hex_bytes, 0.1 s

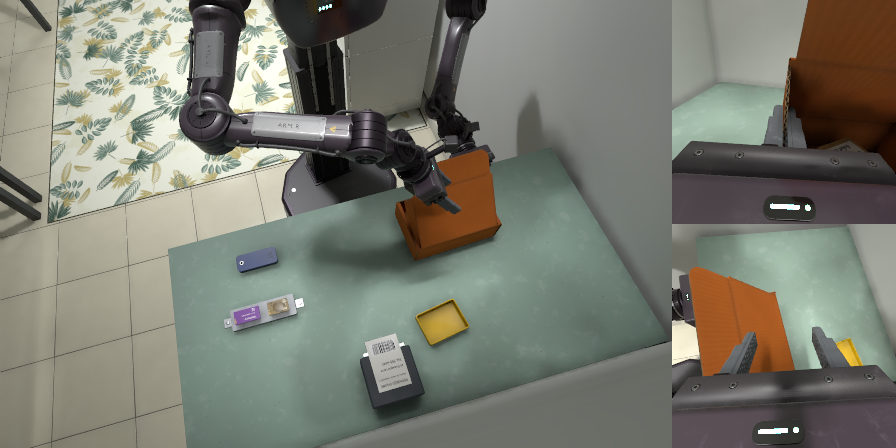R 203 806 451, 64 77 -5, 12 -16 -98, 68. L 336 953 543, 31 1 -95, -95 -1 -31, 2. Base. Camera 1070, -5 90 43, 100 6 0

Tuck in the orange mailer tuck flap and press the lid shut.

8B978787686F7AC7A2627800800800800800800FFF800800800
